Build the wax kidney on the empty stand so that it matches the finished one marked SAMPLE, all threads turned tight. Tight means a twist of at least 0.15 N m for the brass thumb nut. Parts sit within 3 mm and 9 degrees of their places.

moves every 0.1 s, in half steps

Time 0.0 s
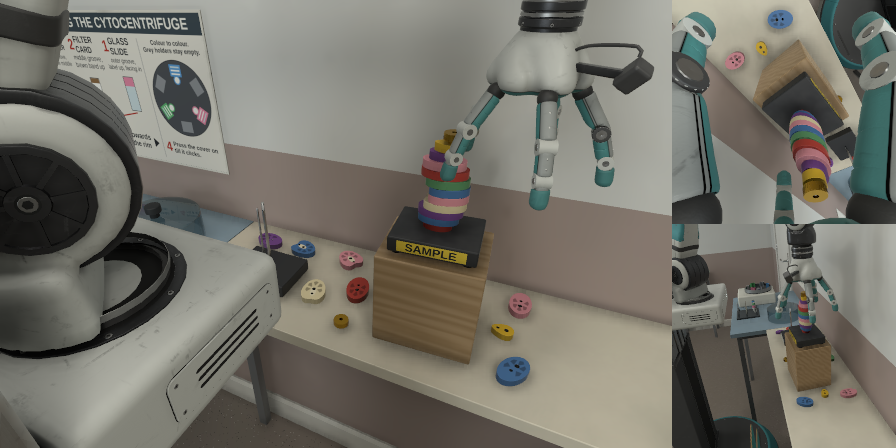C531 R556550369500600500410500543158t500410647i585472647m553573647r447573647l415472647e475442327

R498498499
hold
Re497506497
Re494512498
R500496497e493518496
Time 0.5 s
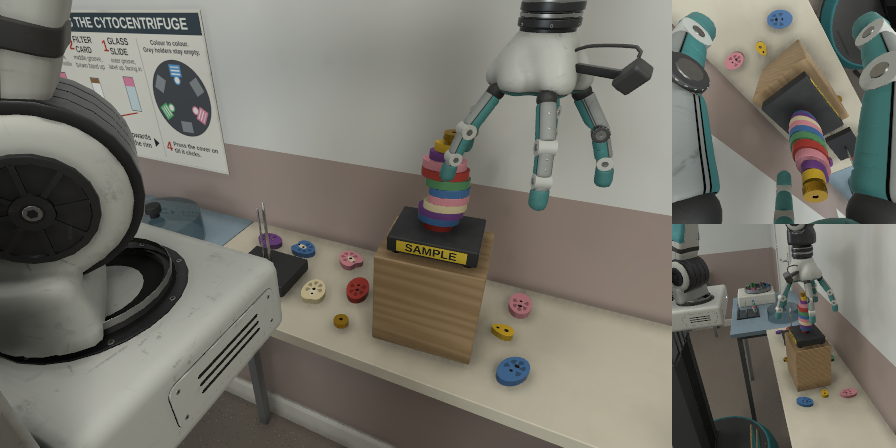C531 R556550369500600500410500543158t500410647i585472647m553573647r447573647l415472647e475443327

Re491522495
Re490526494
Re487530494
Re487534494
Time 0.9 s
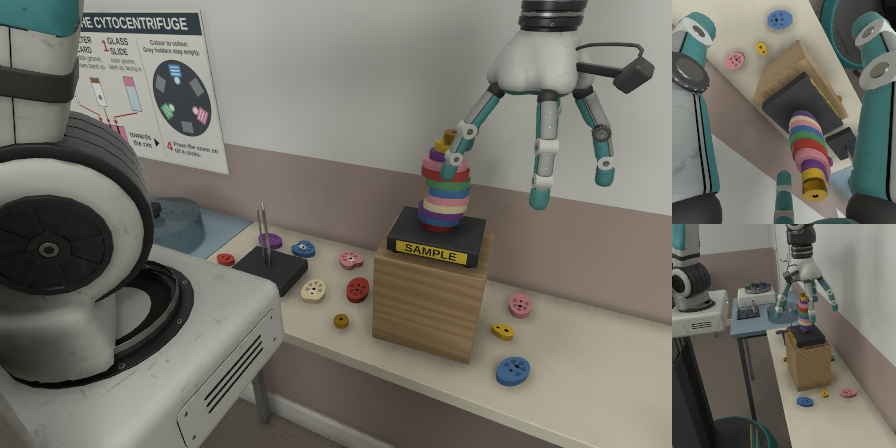C531 R556550369500600500410500543158t500410647i585472647m553573647r447573647l415472647e472448326

Re487536494
Re490538494
Re490538494
Re490538494
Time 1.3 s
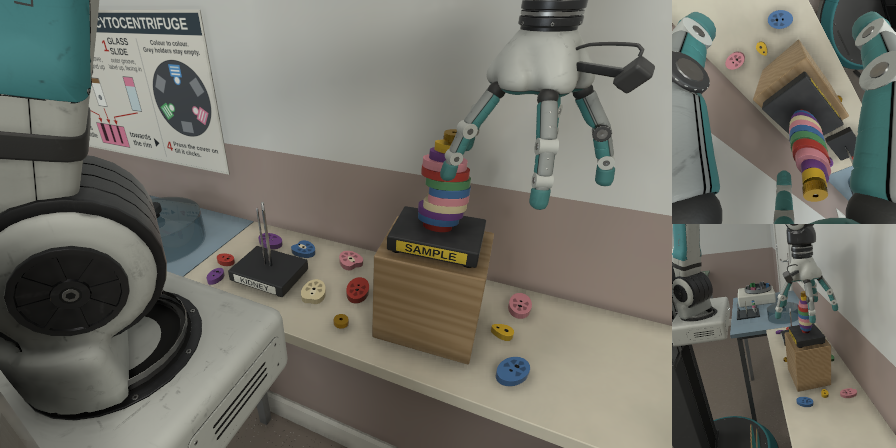C531 R556550369500600500410500543158t500410647i585472647m553573647r447573647l415472647e470456324

Re491538495
Re491538495
R500500500e493536496
Re494532498
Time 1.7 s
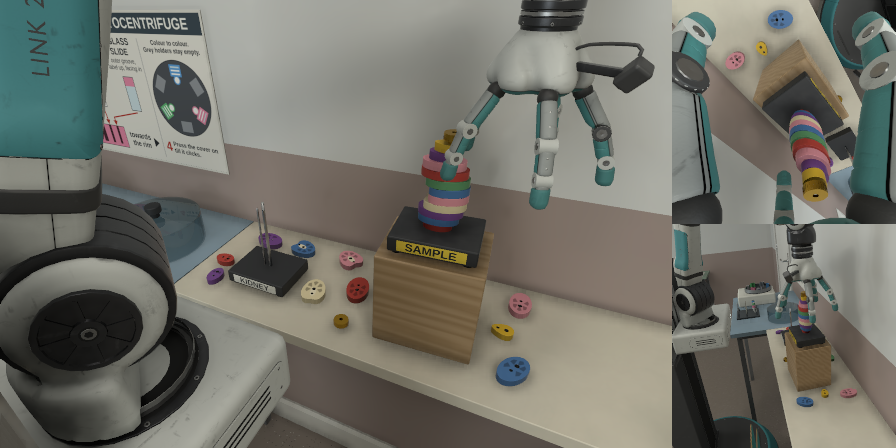C531 R556550369500600500410500543158t500410647i585472647m553573647r447573647l415472647e468464323

R498500499e494526498
Re497520497
hold
hold
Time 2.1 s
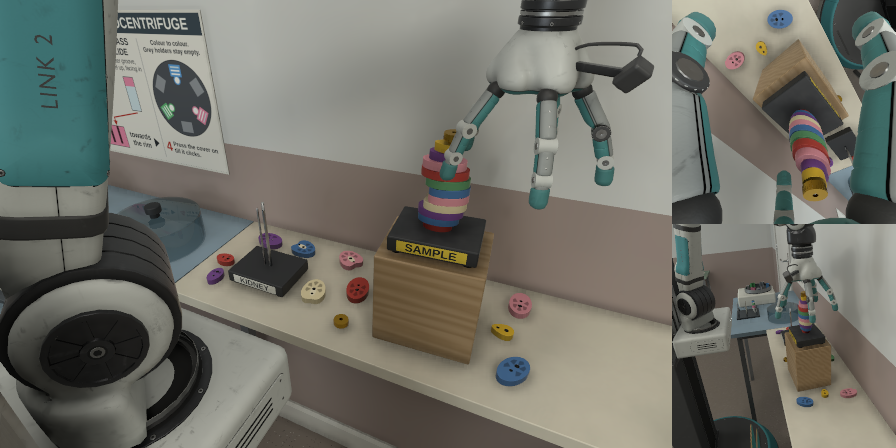C531 R556550369500600500410500543158t500410647i585472647m553573647r447573647l415472647e467469323

hold
hold
hold
R497504479t500502500i498501500m499499500r501499500l502501500
R492508460t500505500i495502500m497496500r503496500l505502500
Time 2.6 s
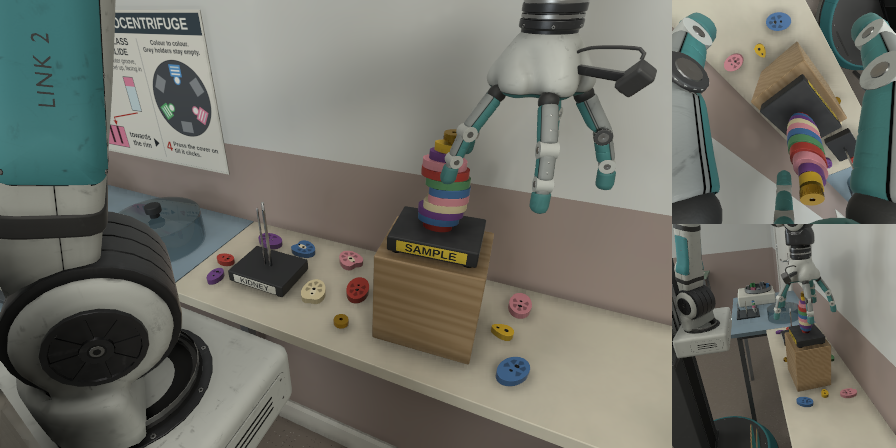C531 R556551367500600500410500543158t500411647i585472647m553572647r447572647l415472647e467468323

R481514445500504500500t500508500i492503500m495493500r505493500l508503500
R465522439500508500500t500510500i491503500m494492500r506492500l509503500
R447534442500510500500t500510500i491503500m494492500r513492501l509503500
R432542453498512499500t500507500i491503500m494492500r513495501l510503500
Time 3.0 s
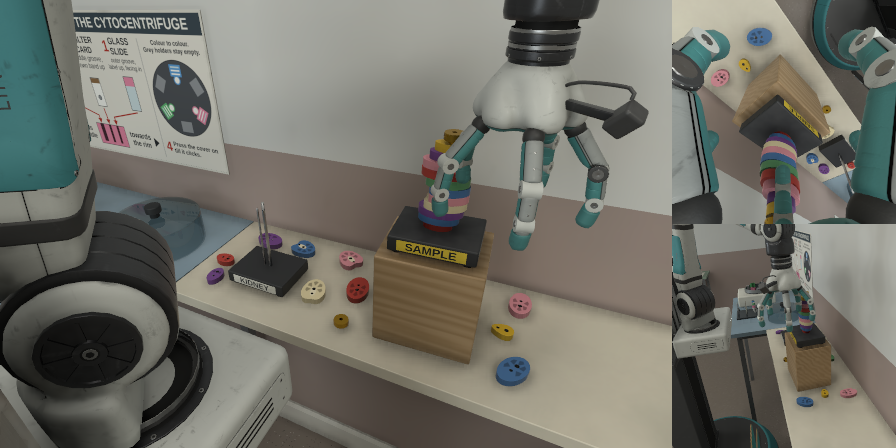C531 R547557355500600501413500550137t500424647i573477647m545562647r454561647l427477647e458467318

R431540473498518499500t500505500i490503500m494492500r508492500l510503500
R431538489499524502500t500505500i490503500m494491500r507491500l510503500
R434536504499528502500t500506500i490503500m494491500r506491500l510503500
R436532514500530500500t500507500i490503500m494491500r506491500l510503500
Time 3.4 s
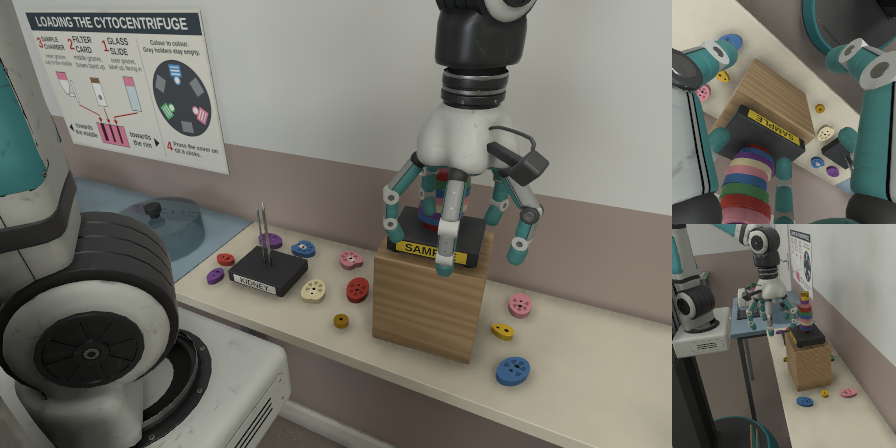C531 R532565353501600500424501565114t500431647i561480647m537551647r463551647l440480647e447467313

R440524525500532500500t500508500i489503500m493491500r507491500l511503500
R445520532500534500500t500508500i489504500m493491500r507491500l511504500
R449516536499534502500t500509500i489504500m493491500r507491500l511504500
R454512540502536501500t500509500i489504500m493491500r507490500l511504500
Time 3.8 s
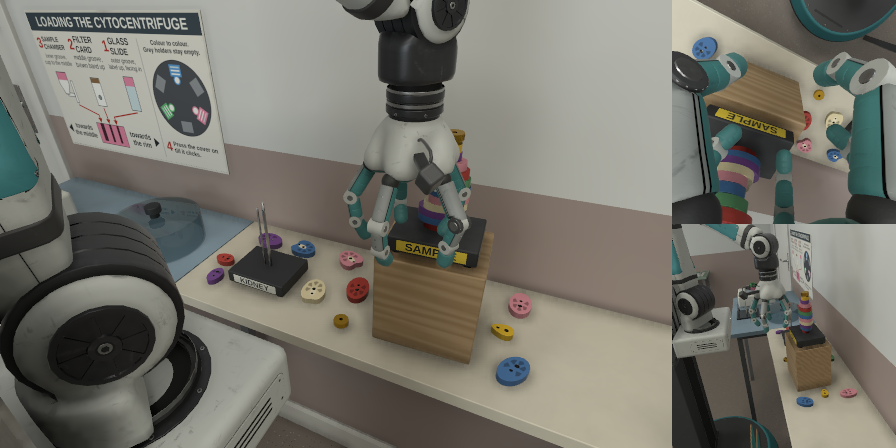C531 R522569359501600499440501580093t500440647i549484647m530542647r470542647l451484647e442467309

R456510544502536501500t500509500i489503500m493491500r507490500l511504500
R454510545500536500500t500509500i489503500m493490500r507490500l511503500
R453508547500536500500t500510500i494502500m497495500r503495500l506502500
R453506547502534501500t500510500i494502500m497495500r503496500l506502500
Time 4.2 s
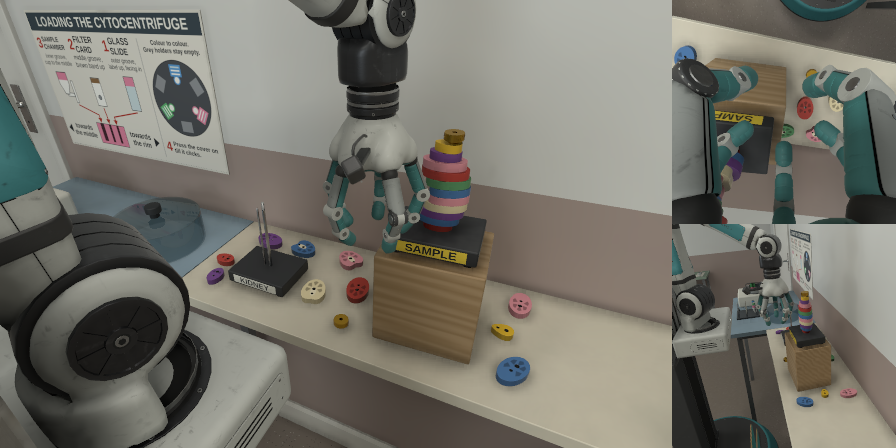C531 R510571371501600499467502594066t500454647i537488647m523531647r477531647l463488647e443468307

R452506548502534501500t500511500
R450506550502532501500t500506500
R446508549502530501500t500506500
R442508548502528501500t500504498i494502498m496495498r504495498l506502498
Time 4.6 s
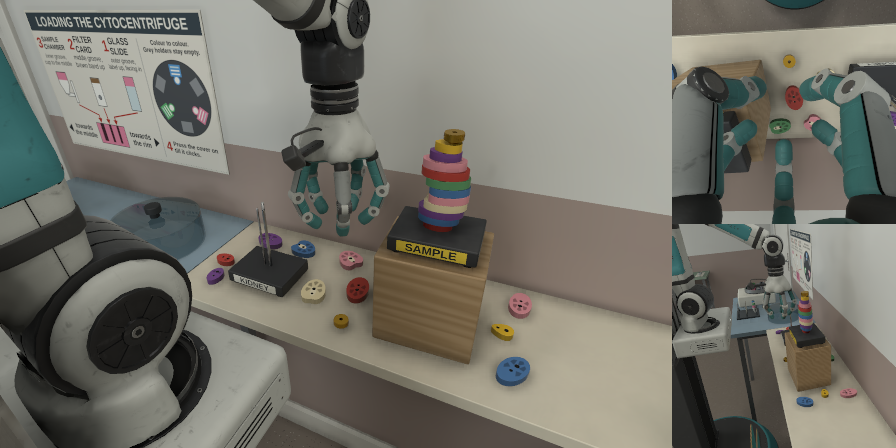C531 R499573381501600499490501599056t500463647i534489647m521529647r479529647l467489647e445467306

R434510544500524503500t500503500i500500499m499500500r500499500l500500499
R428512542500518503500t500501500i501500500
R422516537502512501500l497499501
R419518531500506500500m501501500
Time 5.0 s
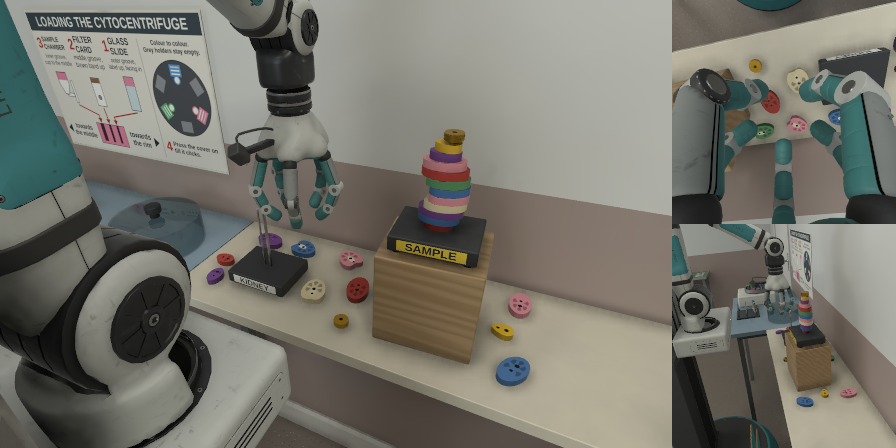C531 R483576390501600498502502600054t500465647i533489647m520528647r479528647l467489646e448467307

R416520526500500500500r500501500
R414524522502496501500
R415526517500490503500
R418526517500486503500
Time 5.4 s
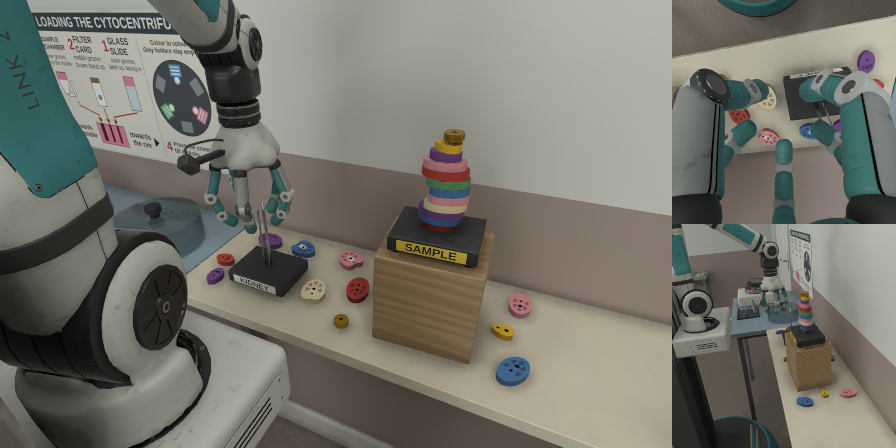C531 R464581395501600498498502600054t500465647i533489647m521529647r479528647l466489647e451467309

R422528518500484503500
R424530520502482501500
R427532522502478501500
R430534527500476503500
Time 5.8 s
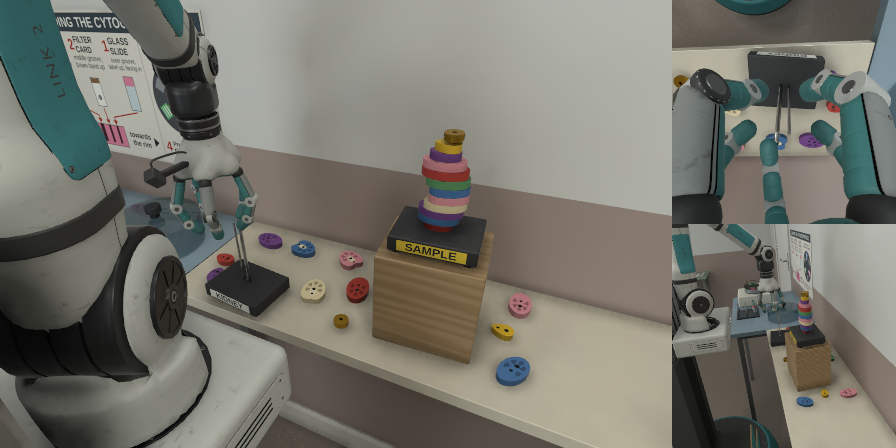C531 R449587400502600499484501599055t500465647i533489647m521529647r465512641l466489647e452467316

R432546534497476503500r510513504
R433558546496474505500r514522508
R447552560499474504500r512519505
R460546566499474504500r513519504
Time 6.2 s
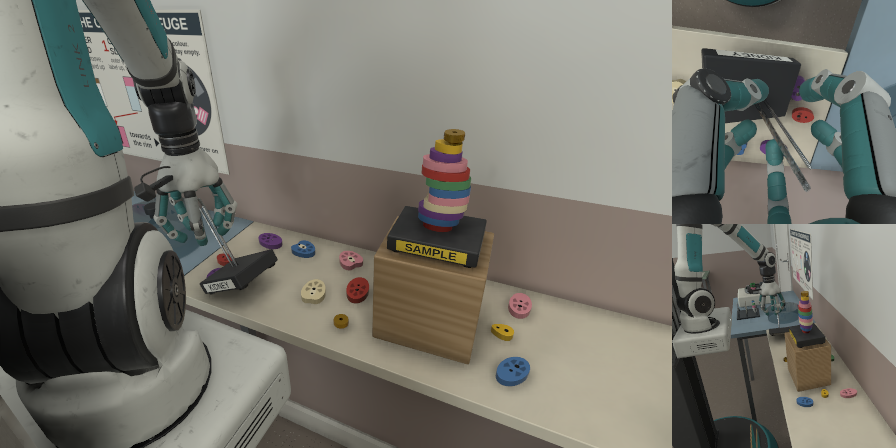C531 R436597410502600498468502595055t500465647i533489647m521529647r476528647l466488647e449468331

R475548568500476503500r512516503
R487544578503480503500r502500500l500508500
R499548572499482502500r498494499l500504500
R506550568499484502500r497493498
